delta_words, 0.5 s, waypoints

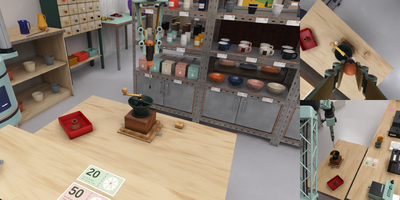R 3 226 817, 3 100 0, 99 -3 16, 31. Base. Camera 1417, 1 49 87, 100 -2 0

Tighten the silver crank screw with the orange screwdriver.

R left 35 up 4 away 1 ccw 5 tipleft 1 close 9 B500500500
